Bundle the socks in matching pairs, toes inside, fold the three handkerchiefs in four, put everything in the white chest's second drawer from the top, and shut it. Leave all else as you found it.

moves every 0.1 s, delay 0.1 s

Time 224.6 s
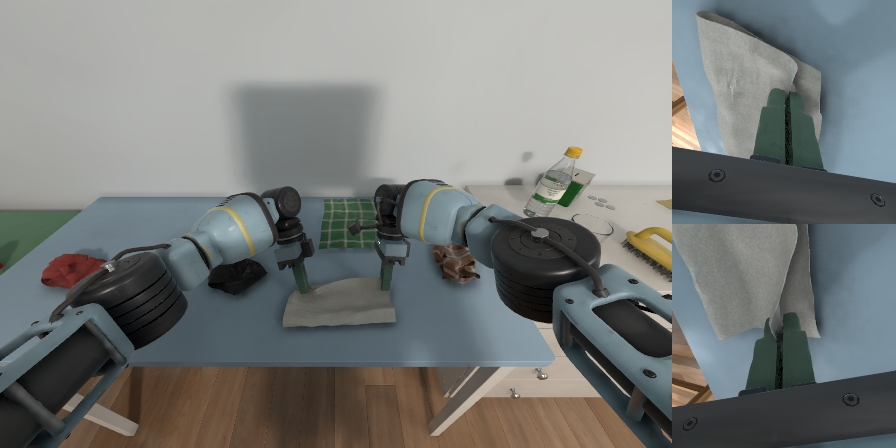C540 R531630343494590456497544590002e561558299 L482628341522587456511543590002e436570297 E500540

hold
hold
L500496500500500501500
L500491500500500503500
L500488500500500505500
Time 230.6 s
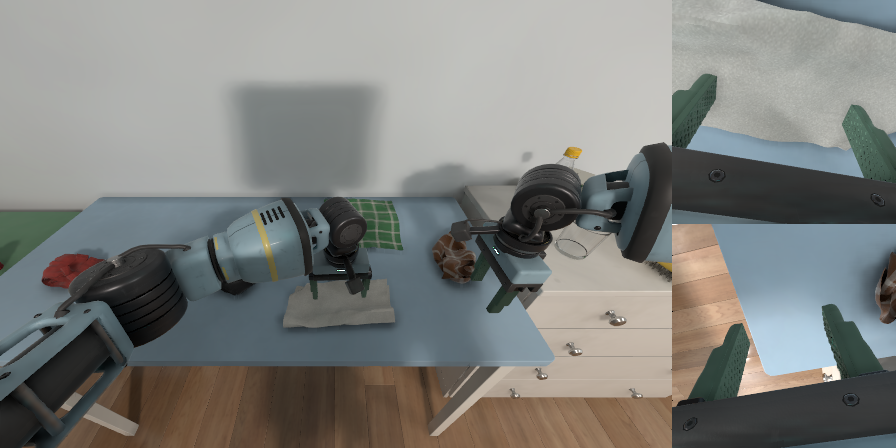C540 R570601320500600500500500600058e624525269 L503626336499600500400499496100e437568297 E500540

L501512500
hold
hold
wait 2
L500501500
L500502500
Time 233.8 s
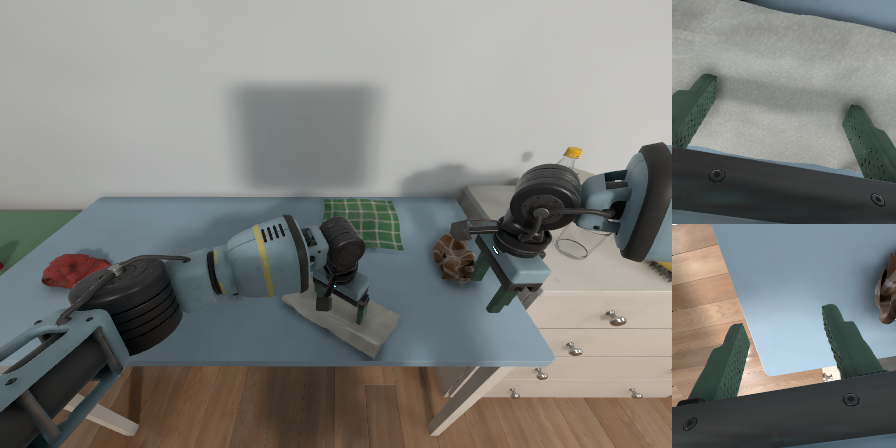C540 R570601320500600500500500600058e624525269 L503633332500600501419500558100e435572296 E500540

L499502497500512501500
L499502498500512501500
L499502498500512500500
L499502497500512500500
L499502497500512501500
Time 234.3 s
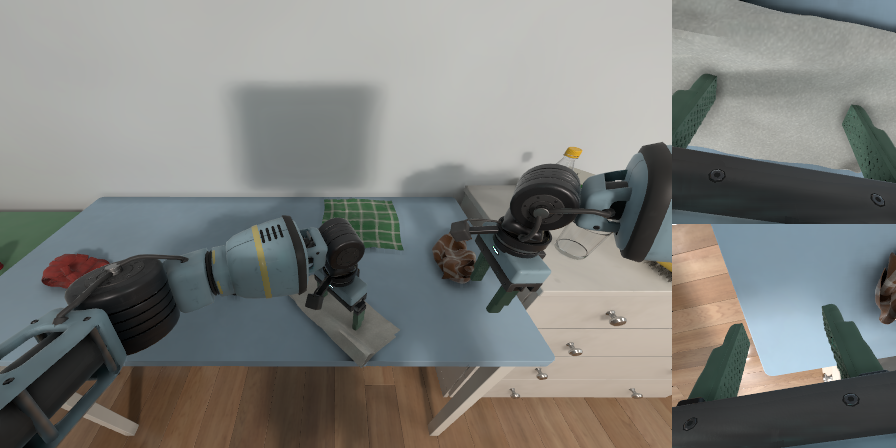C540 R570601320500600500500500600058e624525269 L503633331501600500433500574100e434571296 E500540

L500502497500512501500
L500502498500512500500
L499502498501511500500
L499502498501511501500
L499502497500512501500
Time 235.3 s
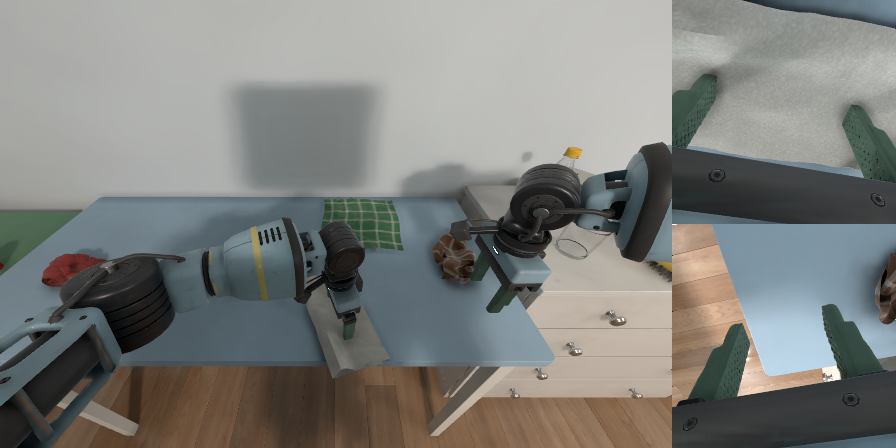C540 R570601320500600500500500600058e624525269 L503633328500600500470500595100e432571296 E500540

L499502497500511500500
L499502497500511501500
L499502498501512501500
L499502498501512500500
L499502498500512500500
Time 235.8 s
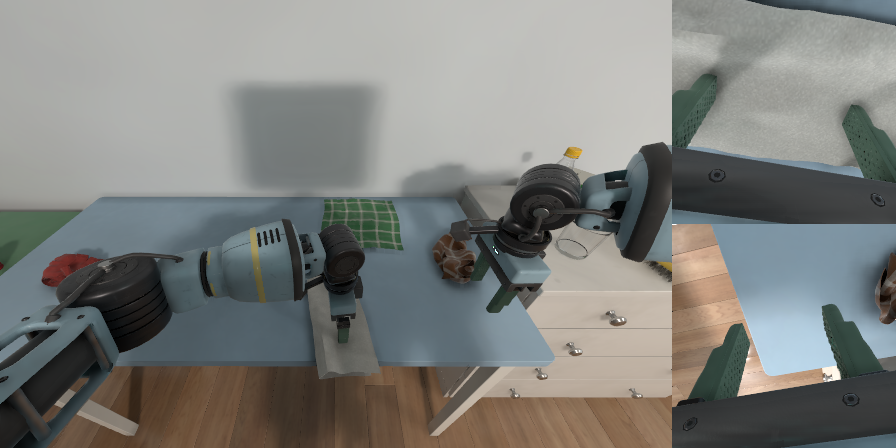C540 R570601320500600500500500600058e624525269 L503633327501600501491499600100e432570296 E500540

L499502498500509501500
hold
hold
L500499500500500500500
L499493499
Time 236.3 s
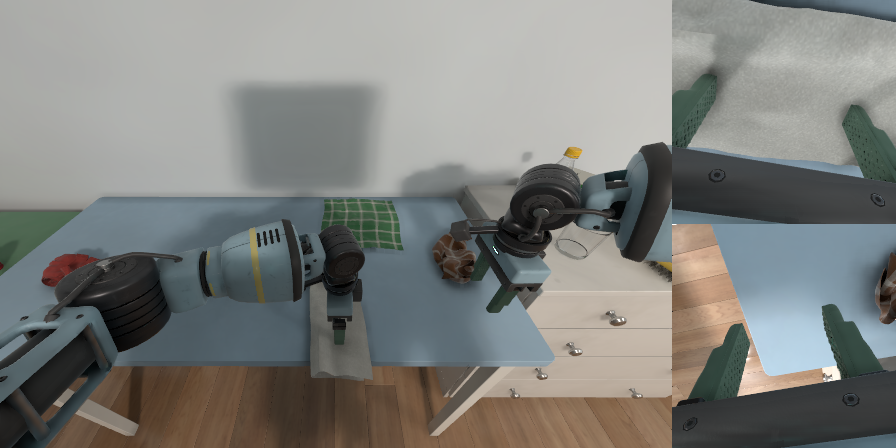C540 R570601320500600500500500600058e624525269 L502633326500600500500500600100e431570297 E500540

L498487498
L498483498
L497483497502501500491
L492485493507502500500
L487488488513504500491
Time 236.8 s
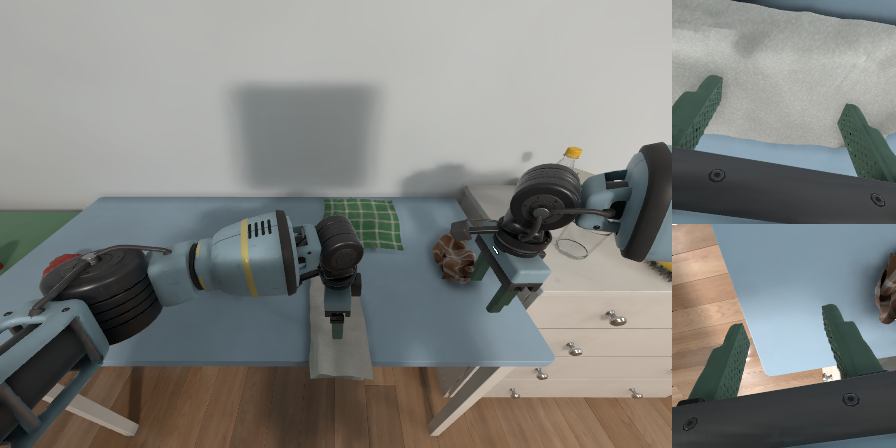C540 R570601320500600500500500600058e624524269 L501626325500600503501497600091e429567297 E500540

L484489486517505499500
L483489485518505499492
L484489485517504499500
L484489485517504499491
L484488486517505499500e478493494
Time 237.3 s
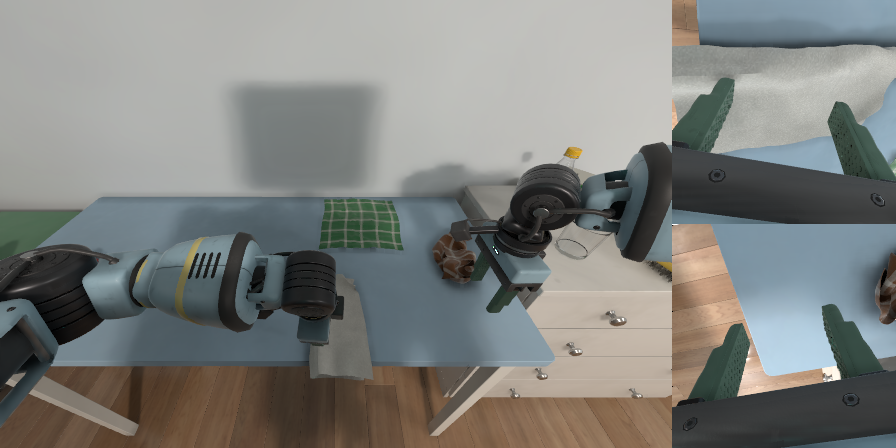C540 R570601320500600500500500600058e624525269 L493619317504594533509466594068e415564295 E500540

L485490485517505499497e480493495
L487496485516504498500e483500494
L489505485515504497497e485510492
L489508486514504497500
L489508486514504497496
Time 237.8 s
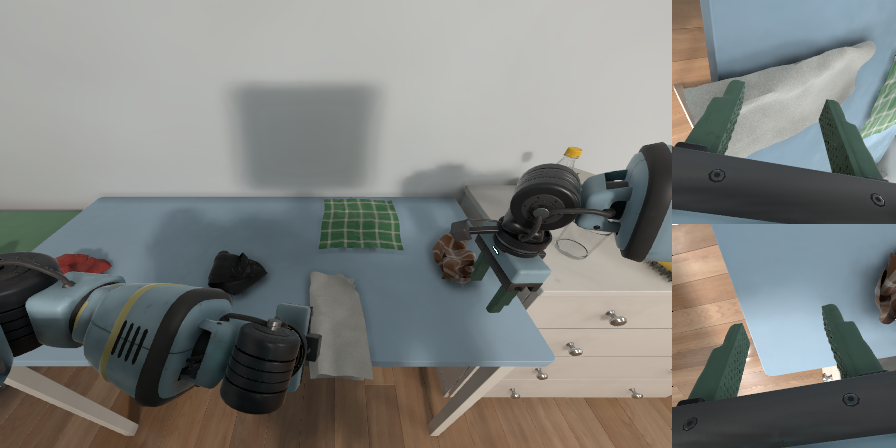C540 R570601320500600500500500600058e624524269 L485617309511580560514439578060e405564292 E500540

L490507485514503497500
L490507485515503497497
L490507485515504497500
L490507485515504497497
L490506485515504497500
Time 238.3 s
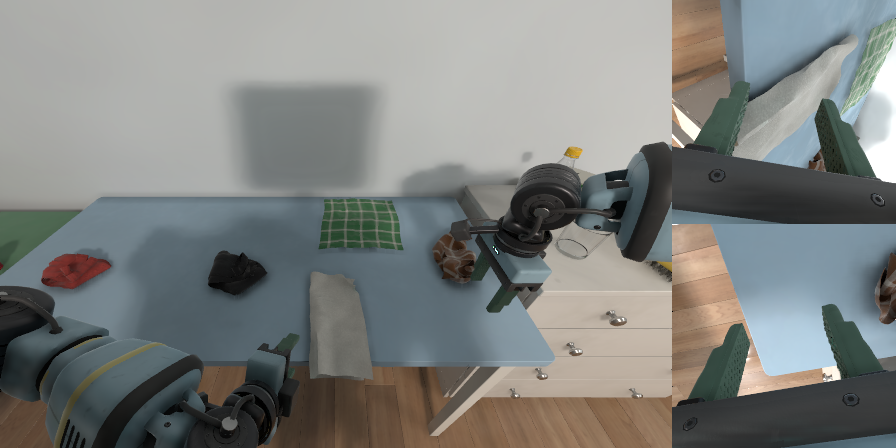C540 R570601320500600500500500600058e624524269 L479621301520560577514420558050e398573286 E500540

L491506486514504497500e489519483
L495510492514503496500e489523480
L500514499514503495500e491525479
L502515501514503495500e493523480
L502515501514503496500e497519483
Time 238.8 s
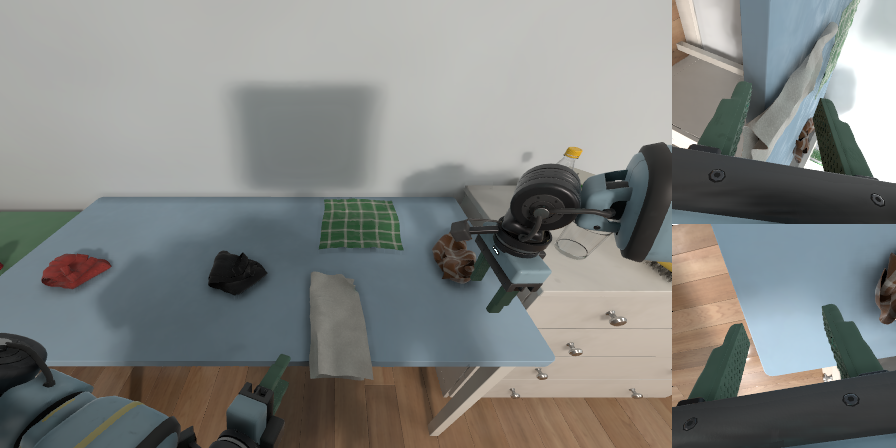C540 R570601320500600500500500600058e624524269 L477627297528536589511407535050e393584276 E500540

L502515501513503496500e498518484
L504514501512503496500e500519484
L512509501508502497500
L523502501
L528500502
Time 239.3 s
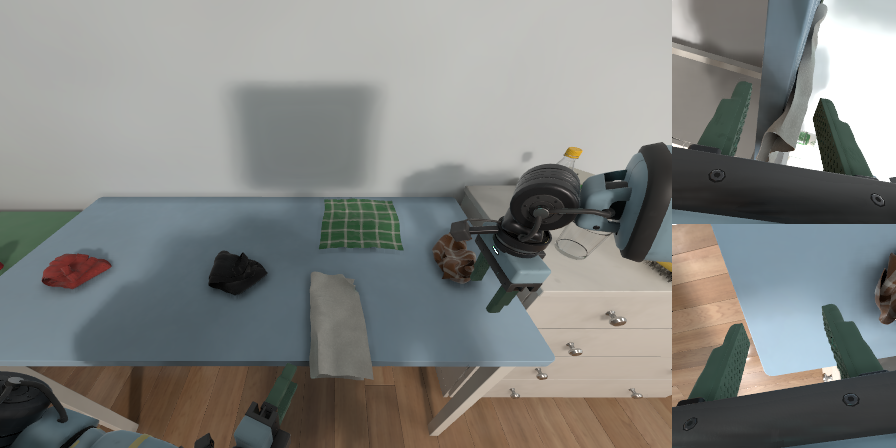C540 R570601320500600500500500600058e624525269 L481633297534516593506401515050e393594269 E500540

L528500501
L527500501e525510508
L527500501e526508508
L528500502
L527500501
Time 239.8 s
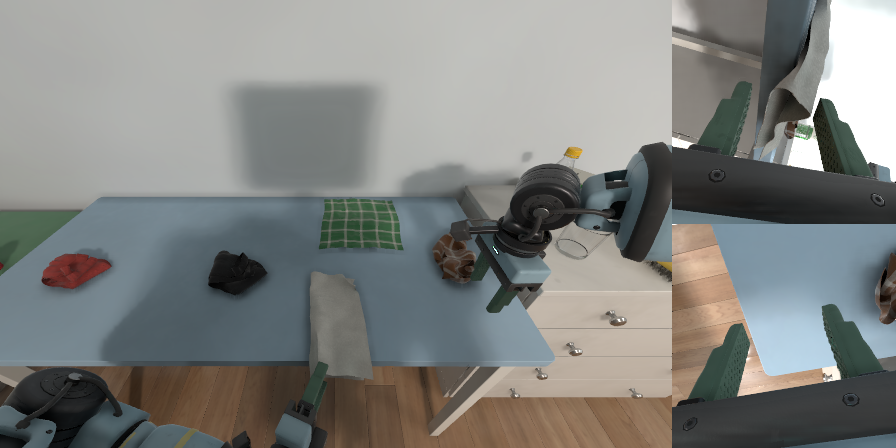C540 R570601320500600500500500600058e624525269 L496633298534517593506401516050e407600272 E500540

L516500500
hold
L500500500
hold
L500500500500501500493
L501499503
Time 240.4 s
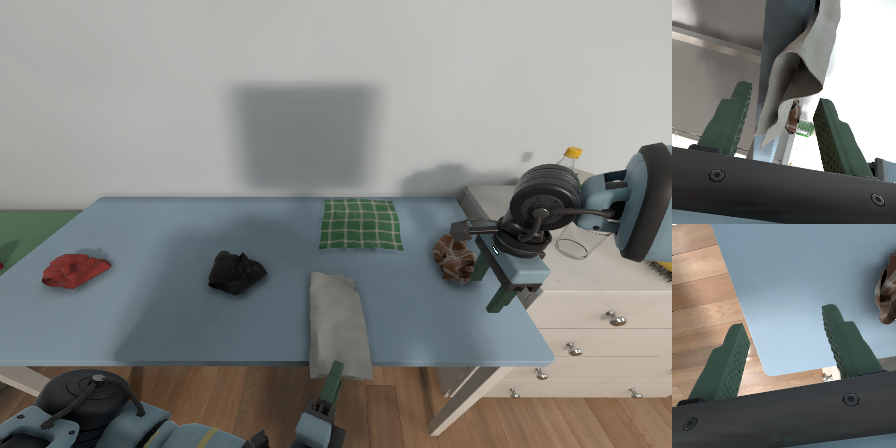C540 R570602320500600500500500600058e624525269 L502633298534517593506401516050e413603272 E500540

L501499505500500501486
L501499506
L501499505
L501499504
hold
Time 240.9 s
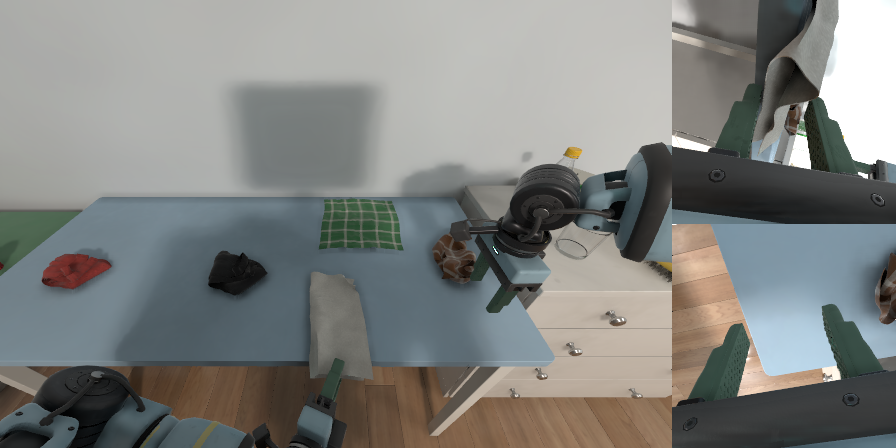C540 R570602320500600500500500600058e624525269 L502633301534517592507401516035e413602273 E500540

hold
L500500500500500500465
hold
hold
hold
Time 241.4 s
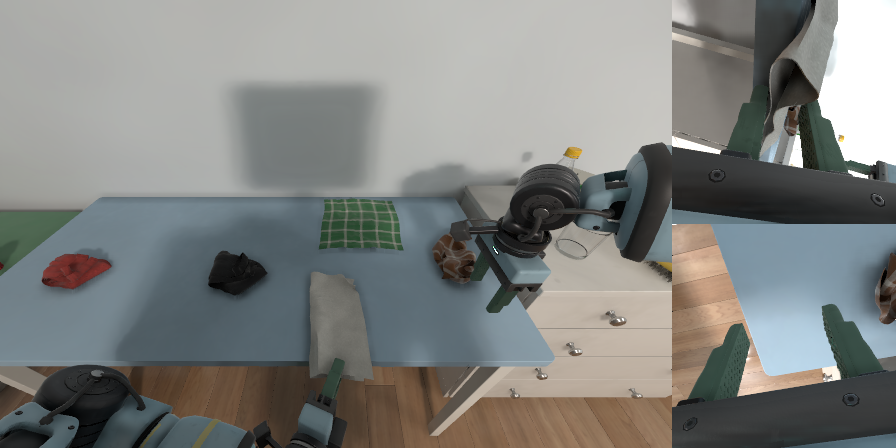C540 R570602320500600500500500600058e624525269 L502633301534517592507401516018e413602274 E500540

hold
hold
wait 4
L499492502495500500500
L499485504491500499500e494489509
L499481505490500499500e495486511
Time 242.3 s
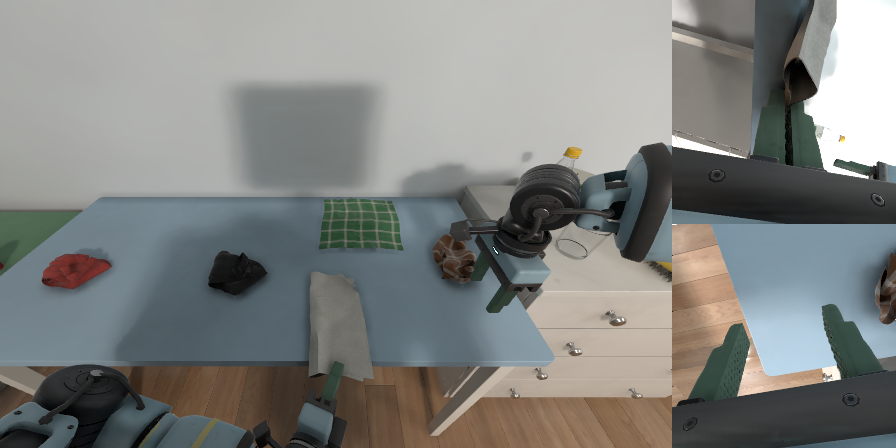C540 R570602320500600500500500600058e624525269 L502632301534520592507402518002e412601274 E500540

L499482505490499499500
L500485506490500500500
L500489506490500500500
L500489507490500500500
L500490508490500499500
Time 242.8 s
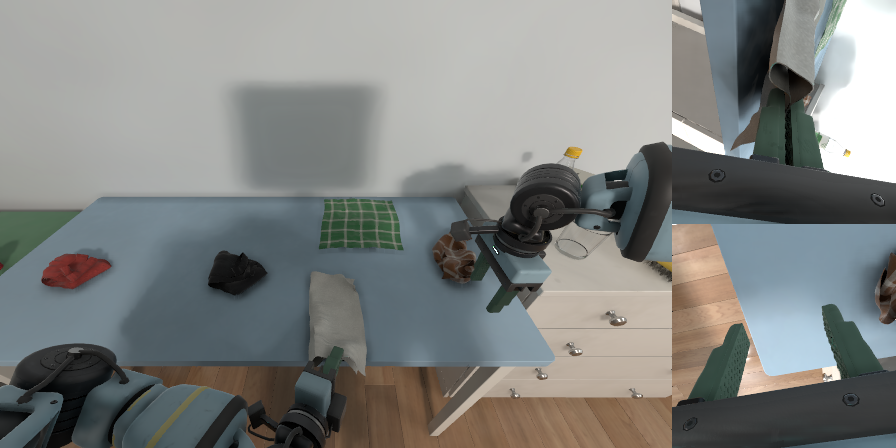C540 R570601320500600500500500600058e624524269 L502623304534536587506407536002e409594279 E500540

L499491509490500499500
L499492509489500500500
L500492509489500500500
L499492510490500500500
L499493510490500500500e496484508
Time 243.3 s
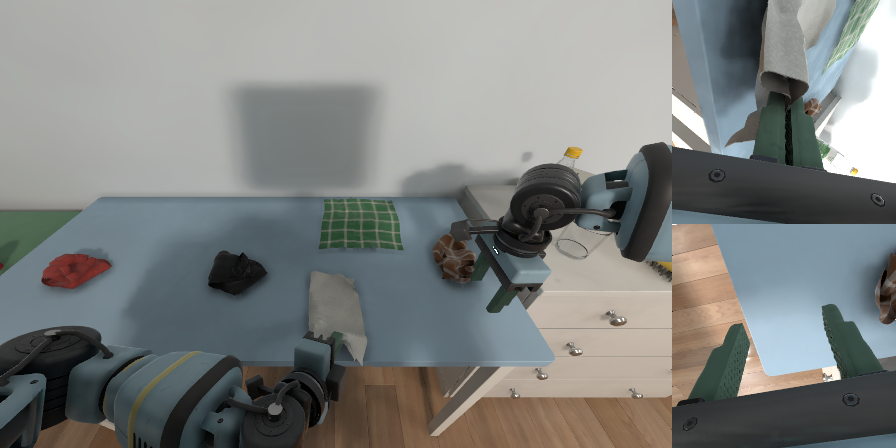C540 R570601320500600500500500600058e624525269 L502618309535552578505416554002e407588282 E500540

L499494511490500500500
L499494512490500500500
L499494511490500500500
L499495511490500500500
L499496512490500499500
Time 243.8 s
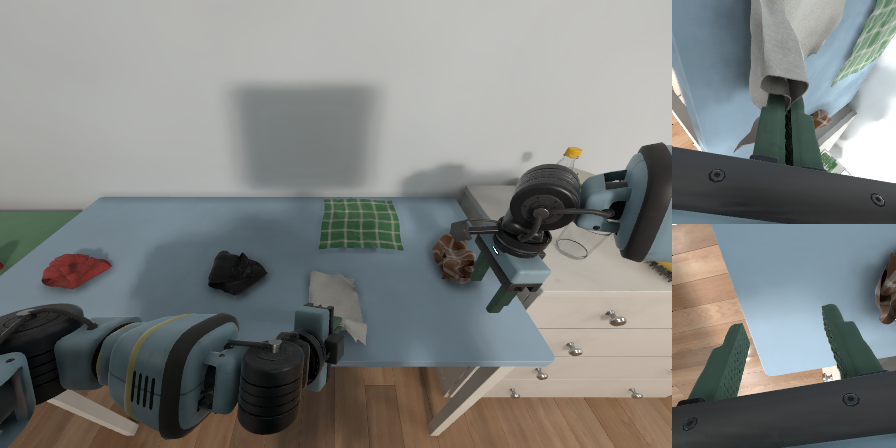C540 R570602320500600500500500600058e624525269 L501615314535565567505427568002e405581285 E500540

L499495512490500499500
L499496512490500500500
L500497512490500500500
L500498513490500500500
L499497513490500500500
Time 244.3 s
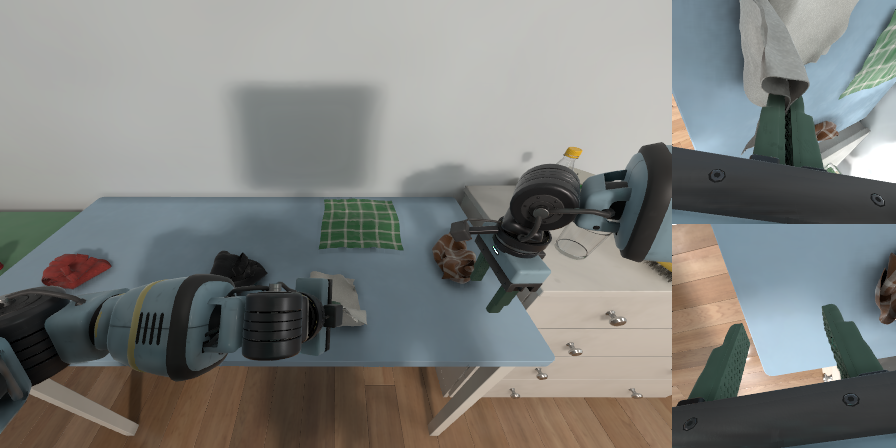C540 R570602320500600500500500600058e624525269 L501613321535577554505441581002e404575288 E500540

L499497512490500499500
L499498513490500499500
L499500513490500500500
L499500513490500500500
L500500512490500500500
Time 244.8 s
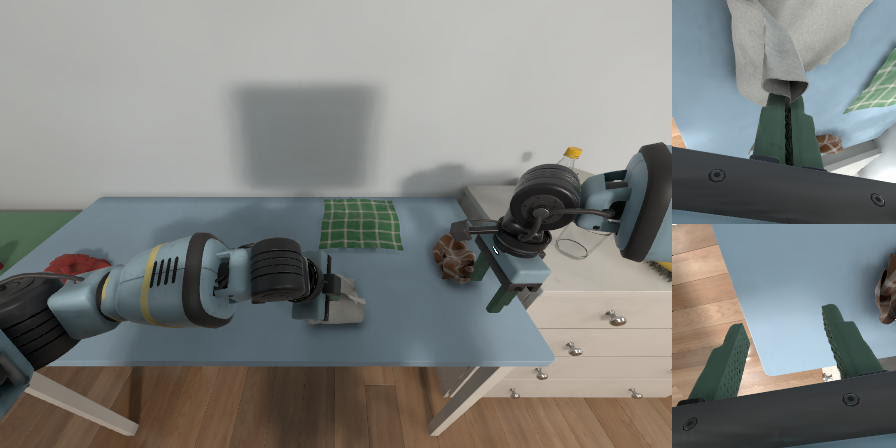C540 R570601320500600500500500600058e624525269 L500612328536585539504457590002e406571290 E500540

L500500512490500500500
L499502512490500500500
L498503512490500499500
L499502512490500499500
L499503512490499500500
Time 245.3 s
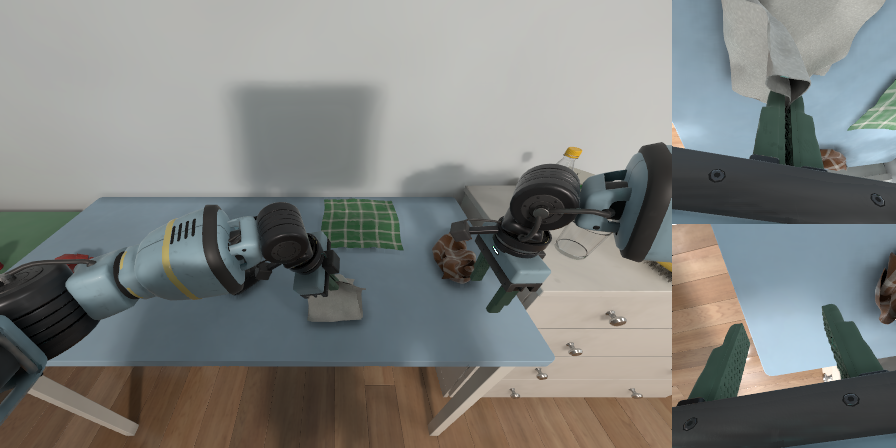C540 R570601320500600500500500600058e624525269 L500612334536591522504475597002e409569292 E500540

L499504511490500500500
L500504511490500500500
L499504511490500500500
L499505510490500500500
L499506509491500500500
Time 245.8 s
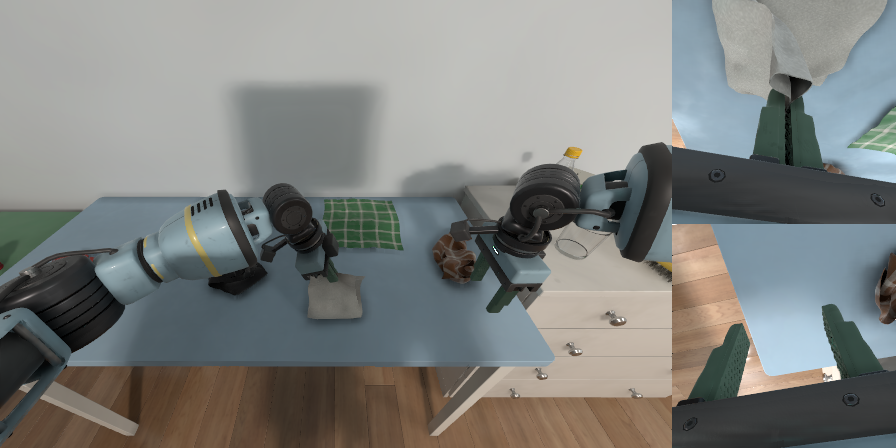C540 R570601320500600500500500600058e624525269 L500614340536593504504494600002e416569294 E500540

L500506509491500500500
L500507510490500500500
L499511512490499500500
L499515513492499500500
L499517510495500500500
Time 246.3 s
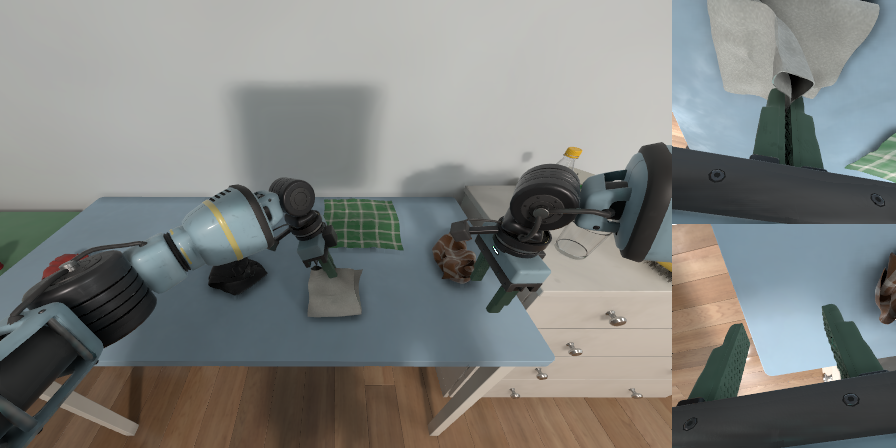C540 R570601320500600500500500600058e624525269 L499618346537592487504512599002e427569296 E500540

L499517507
L499517505
L500516504
L500511503
hold
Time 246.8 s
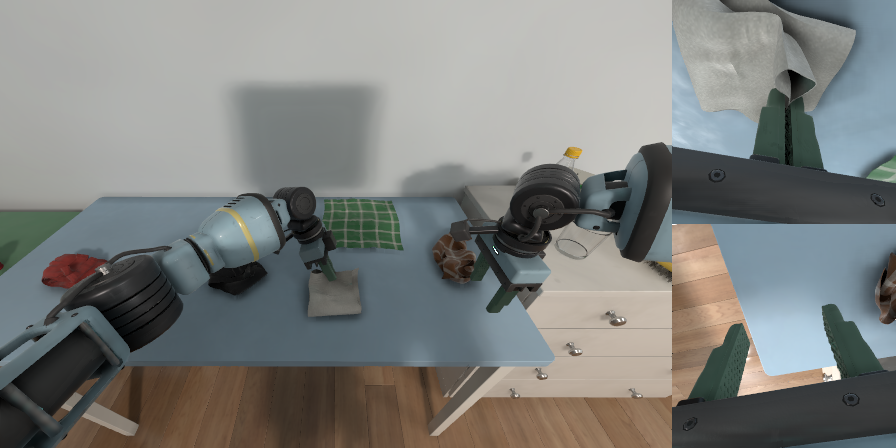C540 R570601320500600500500500600058e624525269 L499627350537591483504517599002e434571296 E500540

hold
hold
hold
L500500502502500503510
L500500505503499506518e504491503
L501499506503499507500e507489502
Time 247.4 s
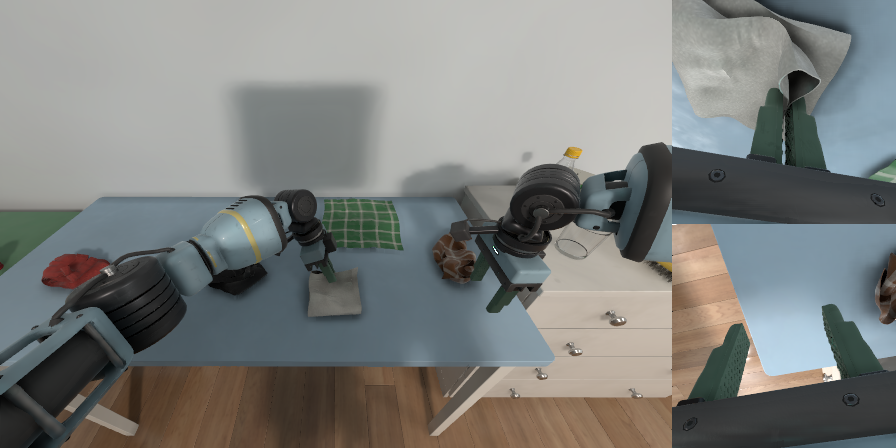C540 R570601320500600500500500600058e624525269 L499628350535592484504515599012e435571296 E500540

L500499506503499507510
L500499505503500507500
L499500505503500507510
L500500506504499507500
L500500506504499506500
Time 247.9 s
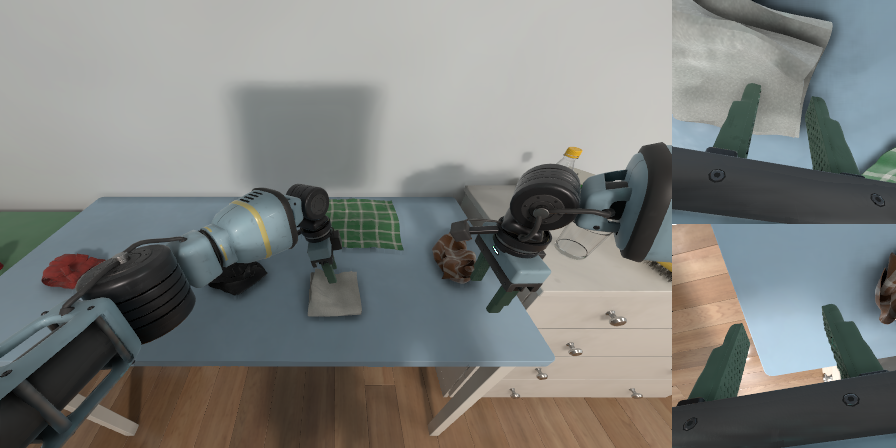C540 R570601320500600500500500600058e624525269 L499628353523597490501510600040e440567298 E500540

L500500508506499505500
L500501512508498504500
L500501513509498504500
L500501513509498503500
L500501513509498503500
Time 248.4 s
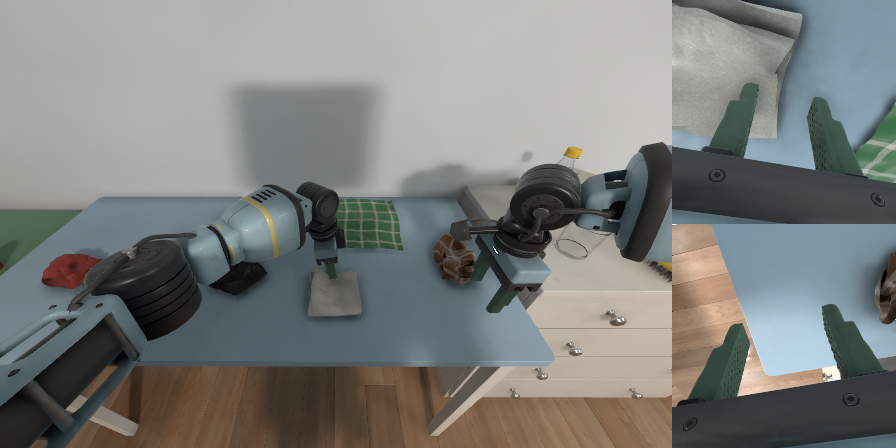C540 R570601320500600500500500600058e624525269 L499628359514599503497498600040e442565298 E500540

L499500512509498503500
L499493506506499502500
L497487499
L497483495
L498484492499500501500
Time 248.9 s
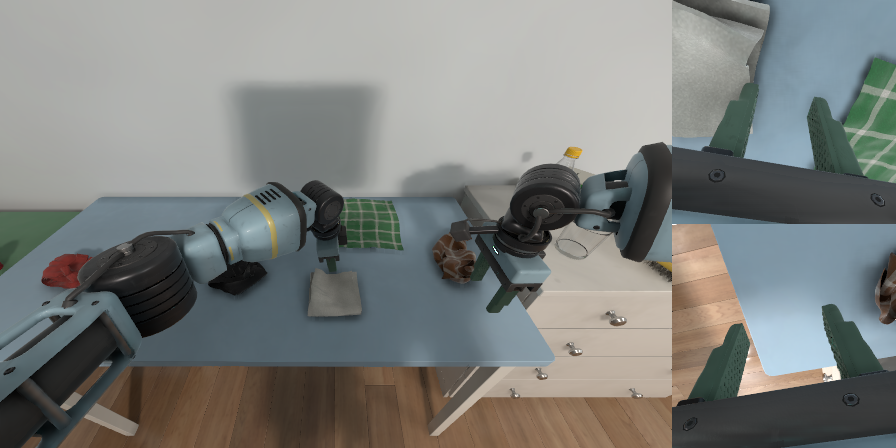C540 R570601320500600500500500600058e624525269 L498626363510598515495486599040e440564298 E500540

L500487479496500503500
L501492465492500505500e490494501
L501494457490501506500e492495501
L501495459490501506500e495497500
L500497474494500504500
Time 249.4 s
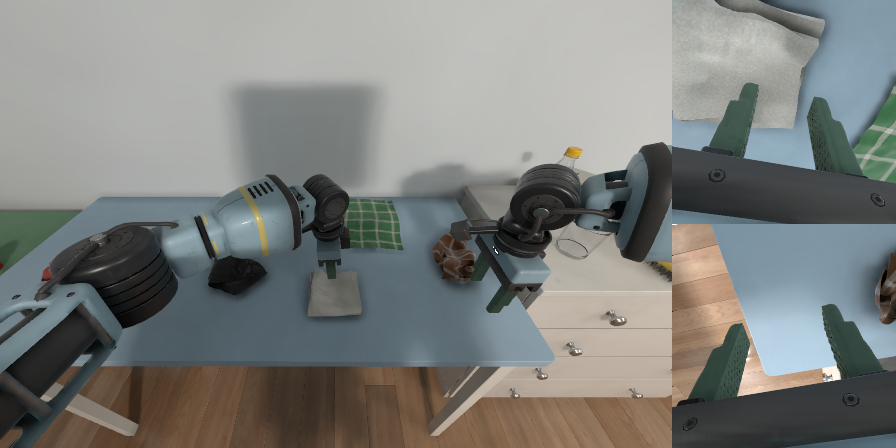C540 R570601320500600500500500600058e624525269 L498620349504600506496494600040e435561299 E500540

hold
L500500499499500501500
hold
hold
L501508502
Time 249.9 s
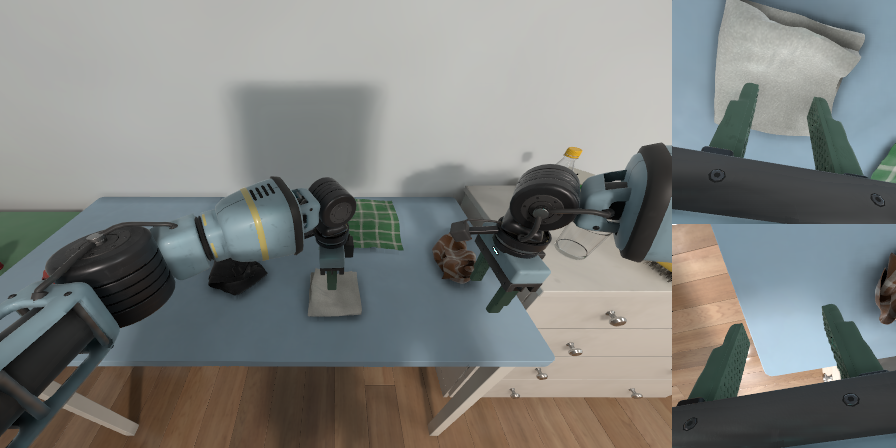C540 R570602320500600500500500600058e624525269 L498619343500600500497500600040e435560299 E500540

L502515504
L503519504
L503518505
L504518504500501499500
L503516504
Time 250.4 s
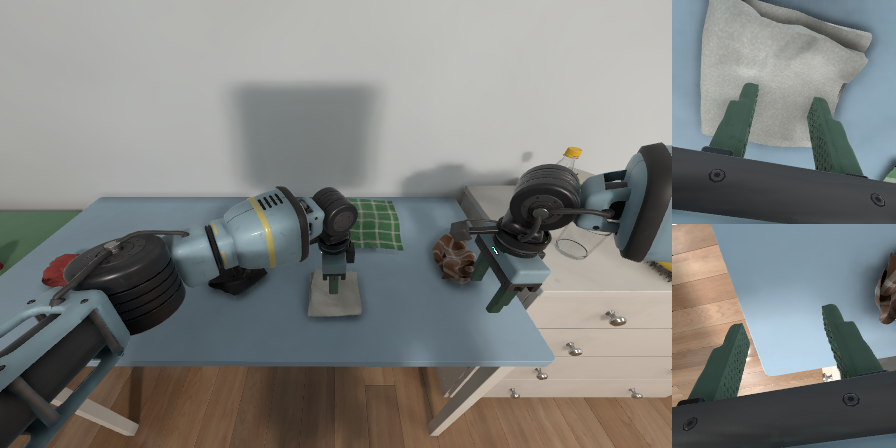C540 R570602320500600500500500600058e624525269 L499626344500600500497500600040e438564298 E500540

L501511503
hold
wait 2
L500500500
L500501500
L500502500
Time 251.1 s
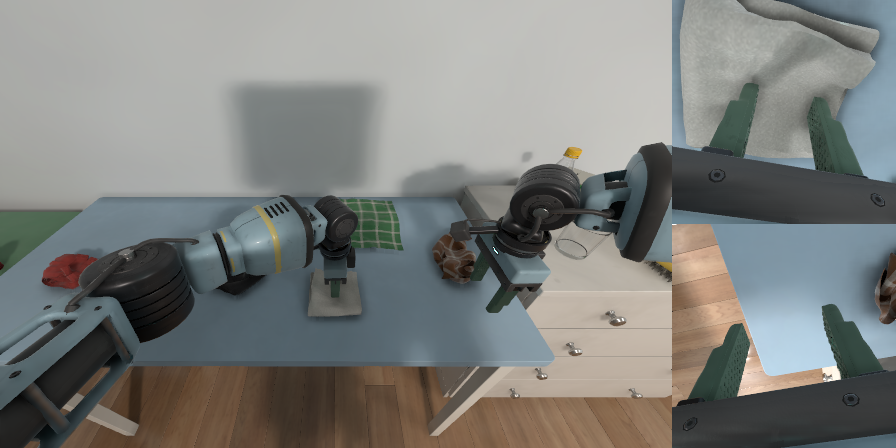C540 R570602320500600500500500600058e624525269 L500630346500600500497500600040e440566298 E500540

L500502500
L500502500
L500502499
L500503499
hold
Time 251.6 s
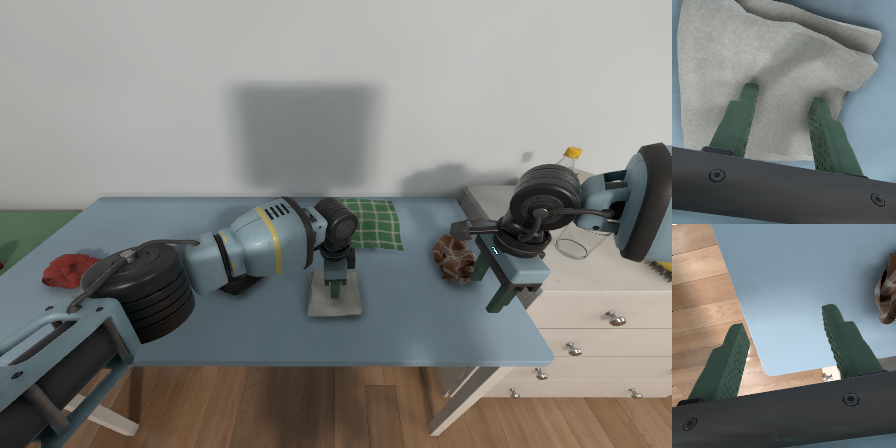C540 R570602320500600500500500600058e624525269 L500631345500600500497500600040e440567298 E500540

L500502500
L500502500
L500503500
hold
L497502496
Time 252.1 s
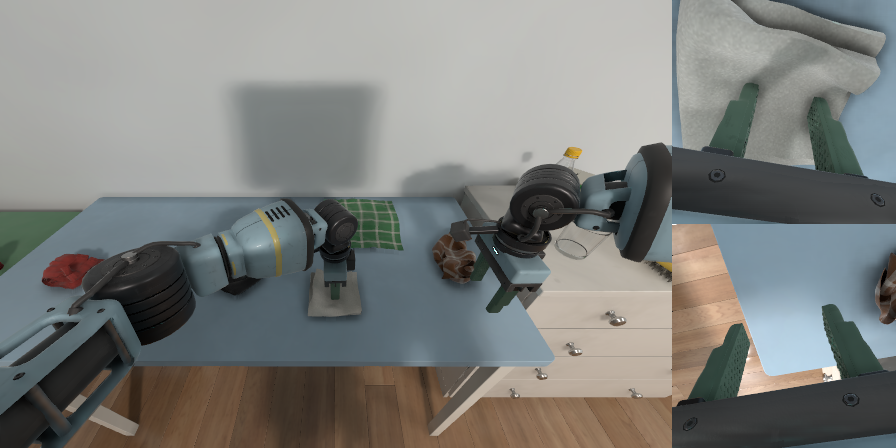C540 R570602320500600500500500600058e624525269 L500633345500600500497500600040e440567297 E500540

L492503489
L487502484
L485502482
L485502482
L486502482
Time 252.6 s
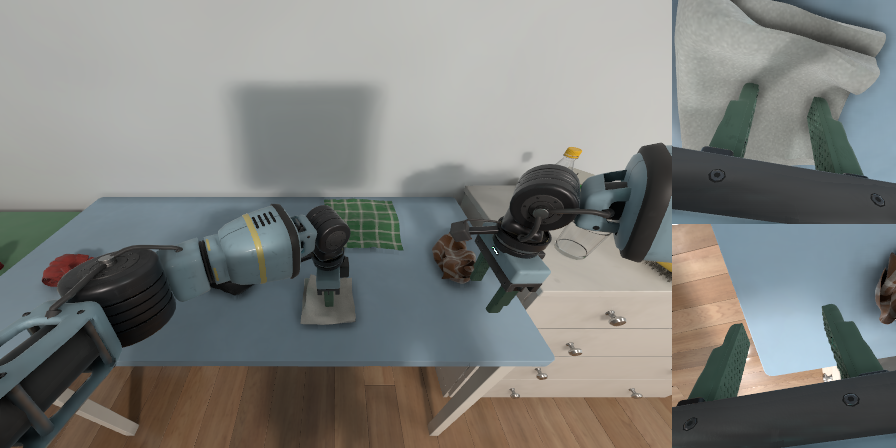C540 R570602320500600500500500600058e624525269 L496633340501600501497499600040e432569297 E500540

L486502481499501500500
L485502481
L485502481
L486502482
L486503482
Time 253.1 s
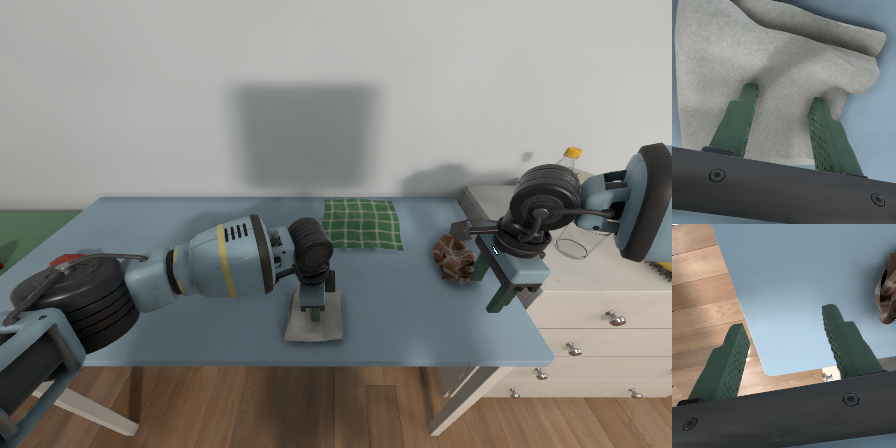C540 R570602320500600500500500600058e624525269 L489633331501600501498499600040e420570295 E500540

L485502481
L483502484499501501500
L480502491
L478502496
L477502497
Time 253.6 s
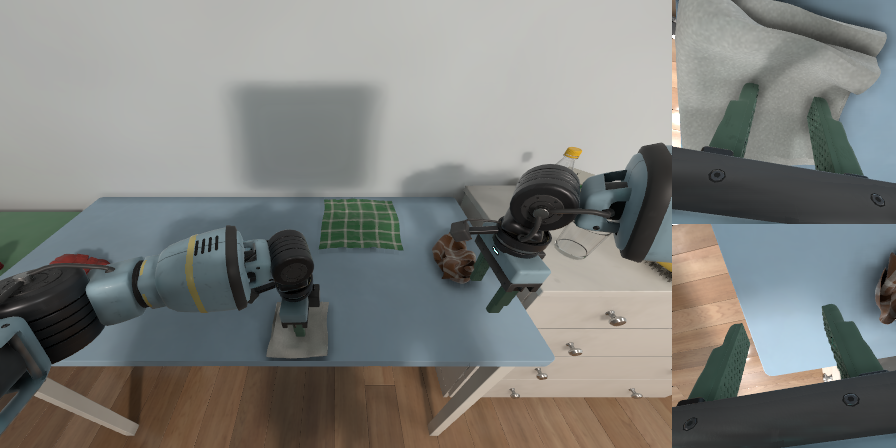C540 R570602320500600500500500600058e624525270 L480633323501600501499499600040e410570292 E500540

L477502497
L477502497
L477502498
L476502497
L476502497499500500500
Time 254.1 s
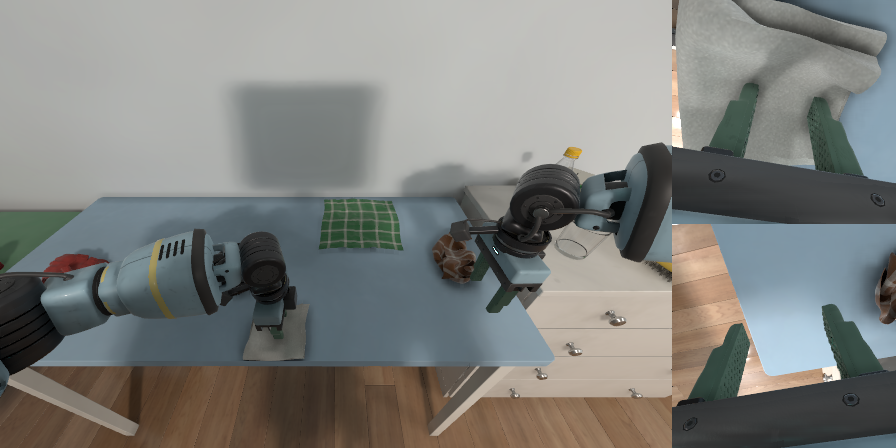C540 R570602320500600500500500600058e624525270 L469633322500600501499499600040e400570288 E500540

L477502497
L477502498
L477502498
L477502497
L477502497499501500500
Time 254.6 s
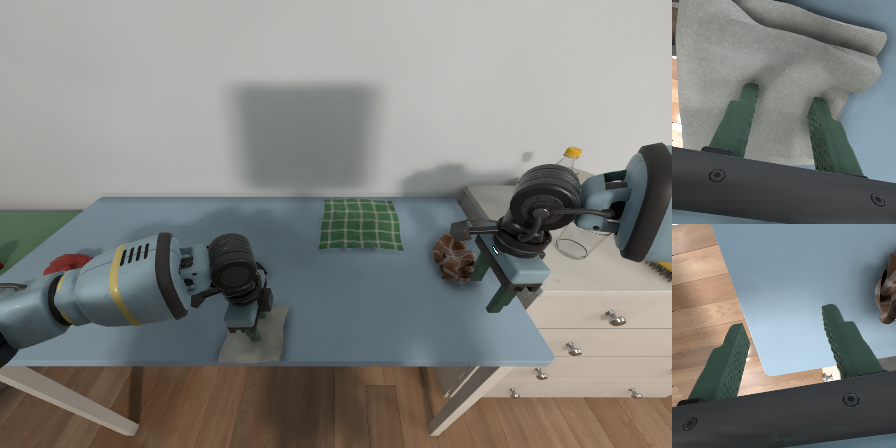C540 R570602320500600500500500600058e624525269 L457633321501600500500500600040e390569282 E500540

L477502497
L477502497
L479502496
L483502492
L486502489
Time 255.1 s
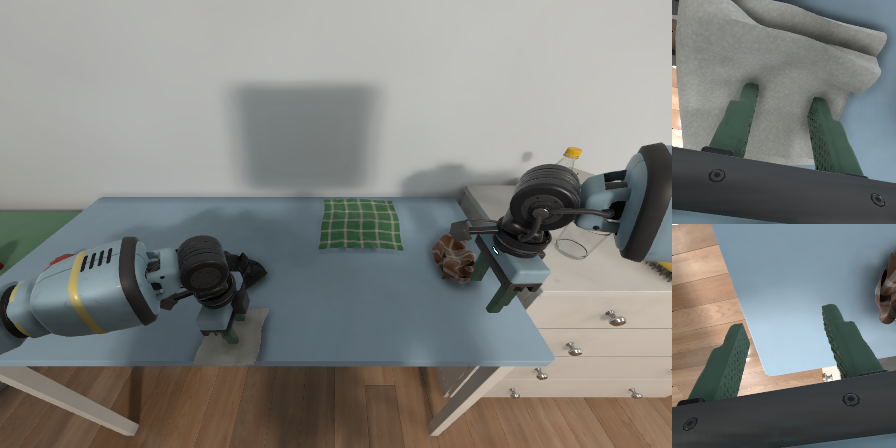C540 R570602320500600500500500600058e624525269 L446633319501600500501500600040e382567276 E500540

L487502489
L488502489
L487502489
L490502491
hold
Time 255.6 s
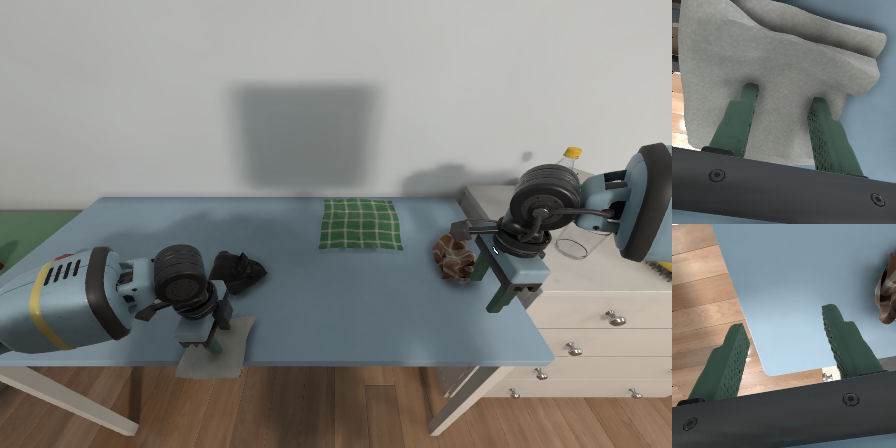C540 R570602320500600500500500600058e624525269 L439633314501600500501500600040e376566270 E500540

hold
hold
L499493500
L499485499499500501500
L500480500
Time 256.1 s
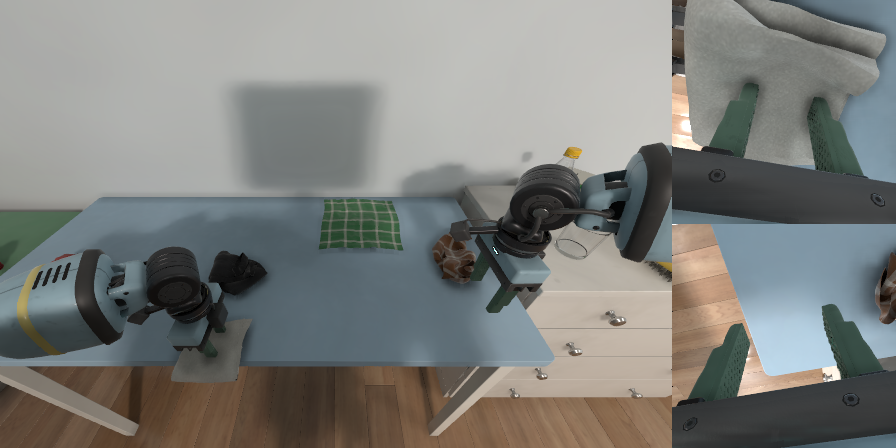C540 R570602320500600500500500600058e624525269 L438632312501600500501500600040e375566269 E500540

L501480502500498501515
L506481513500492501500
L512482524500486500522
L515483529500483500500
L515483530500483500516
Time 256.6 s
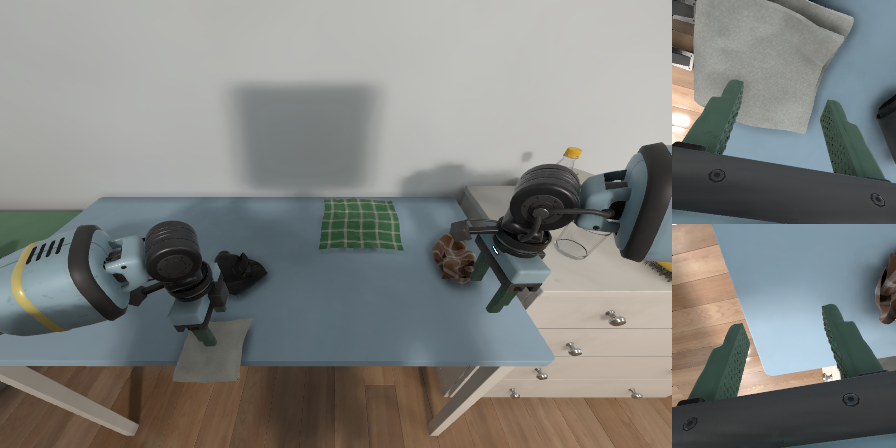C540 R570602320500600500500500600058e624525270 L440621318500600500489500599069e378563273 E500540

L514483529500483500500
L514483529500482500516
L515482530501482501500e523490520
L514484528500484501500
L508490517500490500500
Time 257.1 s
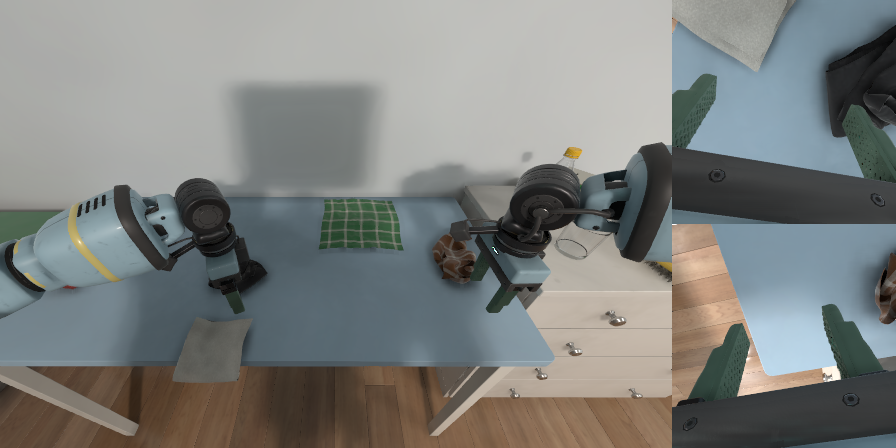C540 R570602320500600500500500600058e624525269 L448612333499600499458500591100e389560284 E500540

L503497506
hold
hold
hold
hold
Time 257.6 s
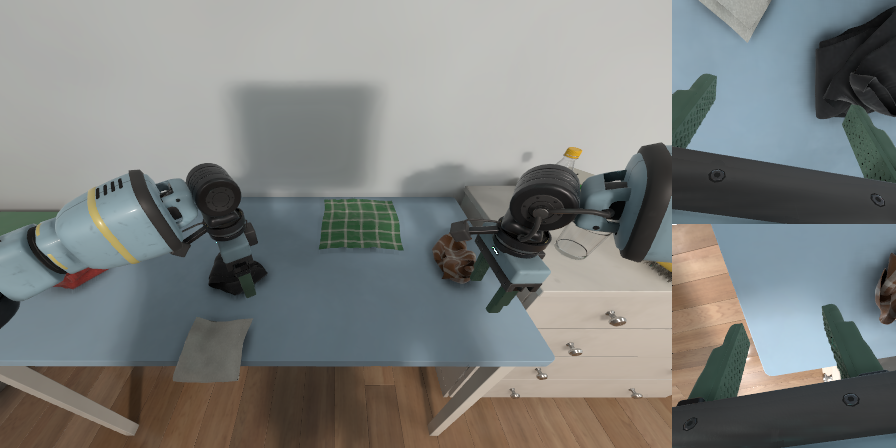C540 R570602320500600500500500600058e624525269 L450610338500600499450500587100e393559287 E500540

hold
R497500500500500502500
R491501500499501504500
R485502500499502506500
R479502500499502509500
R473501500498503512500e498505504
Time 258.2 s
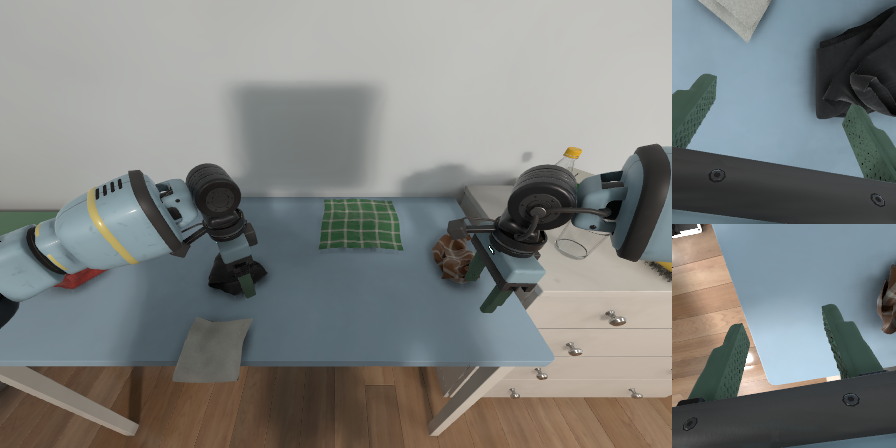C540 R567602320495600500502501600058e624526270 L450610338500600499450500587100e393559287 E500540

R467499500498504515500e498505504
R461497501498505518500e497506505
R457495502497507520500e497508506
R453491504496508522500e496511507
R450486506496510525500e496512507
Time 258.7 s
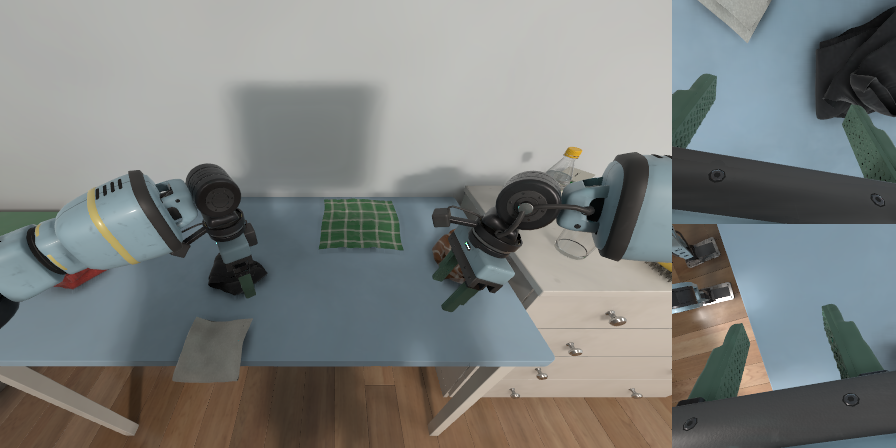C540 R548601321466594498509506599058e622529273 L450610338500600499450500587100e393559287 E500540

R450483508495512526500e496514507
R450477512494514528500e497515506
R451472517493517529500e497517506
R456469522492520530500e495519507
R461464527488523530500e496519506
